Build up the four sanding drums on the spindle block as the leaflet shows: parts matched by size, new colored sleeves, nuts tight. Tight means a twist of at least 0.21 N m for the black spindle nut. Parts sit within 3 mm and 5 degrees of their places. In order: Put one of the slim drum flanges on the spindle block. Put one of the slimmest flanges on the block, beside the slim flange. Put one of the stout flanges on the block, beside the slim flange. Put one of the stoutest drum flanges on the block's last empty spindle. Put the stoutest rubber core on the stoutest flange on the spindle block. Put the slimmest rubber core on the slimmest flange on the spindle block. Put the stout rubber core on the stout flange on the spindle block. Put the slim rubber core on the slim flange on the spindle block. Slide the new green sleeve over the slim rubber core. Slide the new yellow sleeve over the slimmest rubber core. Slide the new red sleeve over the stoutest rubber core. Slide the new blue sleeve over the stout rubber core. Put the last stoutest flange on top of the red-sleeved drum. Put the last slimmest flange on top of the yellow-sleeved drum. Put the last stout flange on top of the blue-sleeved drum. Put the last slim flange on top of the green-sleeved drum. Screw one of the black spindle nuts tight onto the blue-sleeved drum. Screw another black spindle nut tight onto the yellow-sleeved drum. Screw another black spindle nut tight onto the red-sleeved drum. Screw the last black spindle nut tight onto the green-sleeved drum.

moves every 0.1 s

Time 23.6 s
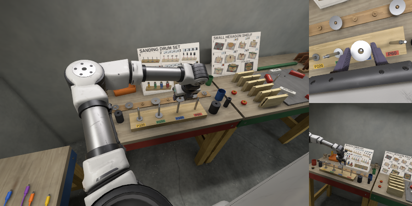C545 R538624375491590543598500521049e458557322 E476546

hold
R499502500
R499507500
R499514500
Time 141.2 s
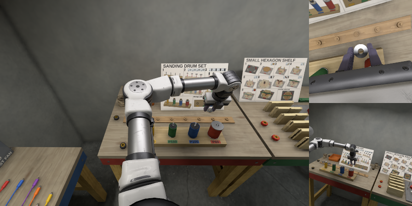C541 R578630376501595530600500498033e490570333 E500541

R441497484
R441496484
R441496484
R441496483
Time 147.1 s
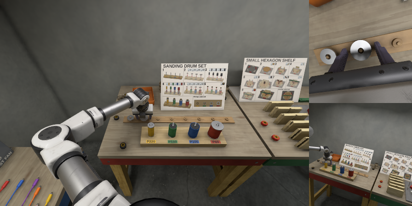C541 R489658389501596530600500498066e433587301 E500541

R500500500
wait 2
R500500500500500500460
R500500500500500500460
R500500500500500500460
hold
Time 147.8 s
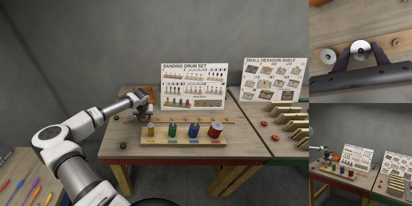C541 R489658389501595530600500498050e433587301 E500541

R500500500500500500460
R500500500500500500490
R500495500500500500490
R501487500500500500490
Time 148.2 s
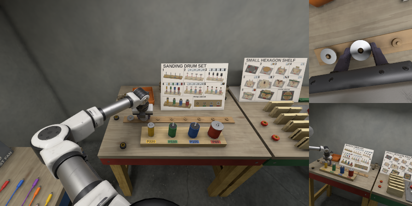C541 R489657389501596530600500498049e433587301 E500541

R504473498
R511461495
R521455490
R532458484
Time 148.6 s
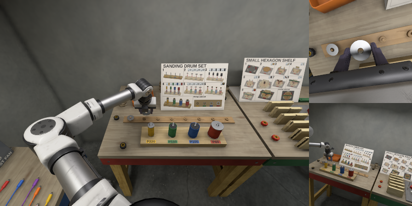C541 R495641387501595530600500498049e433580302 E500541

R542467479
R548477476
R552484475
R553487474
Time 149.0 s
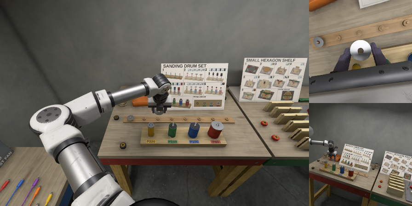C541 R514632377501595530600500498049e438573306 E500541

R554489474e524493522
R553489474e527495523
R553489474
R553489474
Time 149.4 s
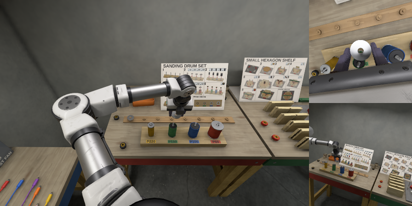C541 R535628366501595530600500498049e448570315 E500541

R552489475
R550489476
R541495480
R527505486
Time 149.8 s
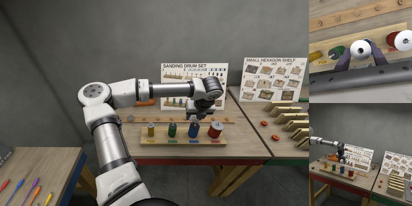C541 R553625357501595530600500498049e462566323 E500541

R513510494
R504507498500500500500
hold
hold
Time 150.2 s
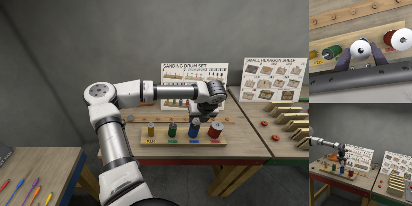C541 R555627355501595530600500498049e465567325 E500541

hold
R501505500
R501510500
R501514499
R500515500
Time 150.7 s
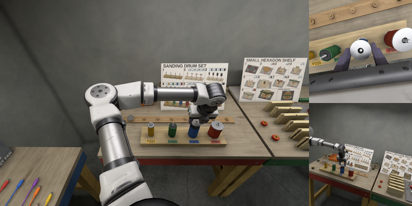C541 R556630355501595530600500498049e465569325 E500541

R500514500
R500512500
R500508500
hold
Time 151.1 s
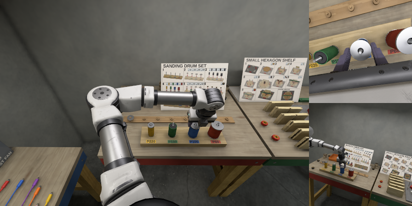C541 R556635355501595530600500498049e465571326 E500541

hold
hold
R500500500500500500515
hold
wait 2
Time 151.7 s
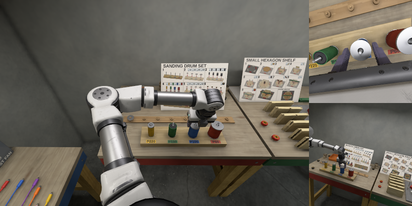C541 R556635355501595530600500498063e465571326 E500541

hold
hold
R500495500
R499488500
R493478503
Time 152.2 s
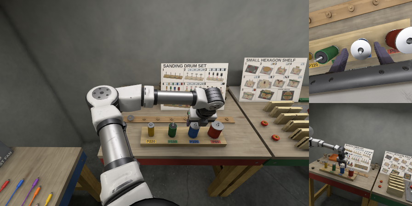C541 R556633355501595530600500498064e465570325 E500541

R484469506
R471471511
R458484515
R450498519
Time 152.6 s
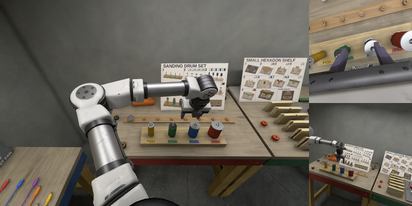C541 R545623360501595530600500498064e456566320 E500541

R447506519
R447509519
R447511519
R448511520
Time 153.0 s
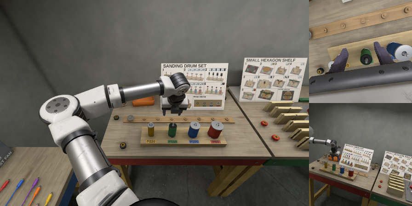C541 R524626368501595530600500498064e442569310 E500541

R448510520
R448510519
R448510519
R447510519e483512480
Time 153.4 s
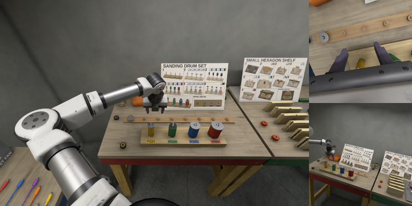C541 R503630376501595530600500498064e432572301 E500541

R447510520
R448510520
R448510520500500500500
R451513518
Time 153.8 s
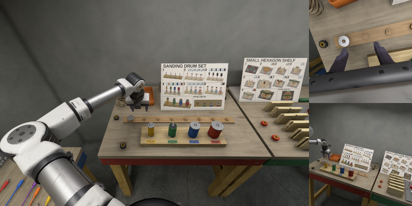C541 R482635384501596529600500498064e427577294 E500541

R456518516
R468522512
R482522507
R493516503
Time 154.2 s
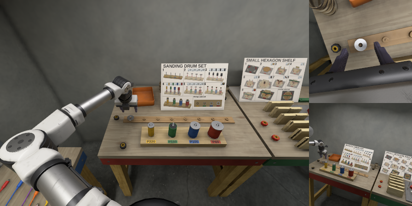C541 R469642389501596529600500498064e426582292 E500541

R498508501
R500502500
hold
hold
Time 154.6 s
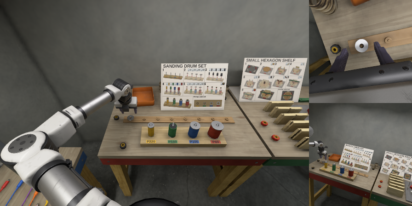C541 R468645390500596529600500498064e426583292 E500541

R500506500500500500494
R500514501
R501524502
R500528502
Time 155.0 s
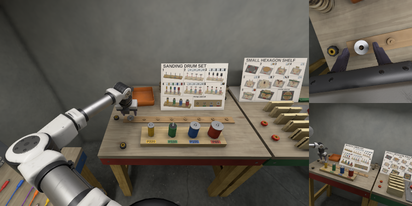C541 R468650390500596529600500498058e426585292 E500541

R501526501
R500518500
R500509500
hold
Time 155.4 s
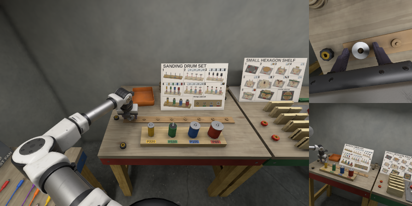C541 R468658390500596529600500498058e426589293 E500541

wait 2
R500500500500500500460
R500500500500500500460
R500500500500500500460
R500500500500500500460
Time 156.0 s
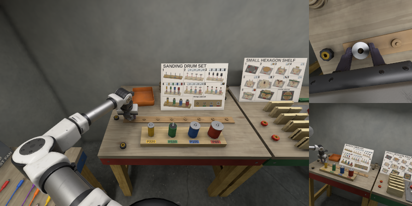C541 R469658390500596529600500498042e426589293 E500541

R500500500500500500460
R500500500500500500490
R500496500500500500490
R500489500500500500490
R501476499
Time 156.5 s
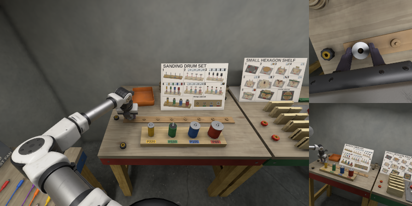C541 R468656390500596529600500498041e426588293 E500541

R503464498
R508455495
R517453491
R526458485
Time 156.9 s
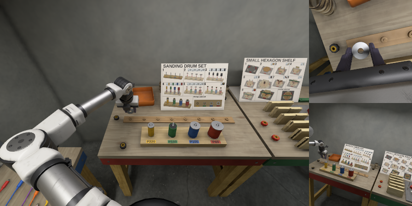C541 R472640388501595530600500498041e426580292 E500541

R534466481
R541476477
R545483475e505490506
R547488474e507492509
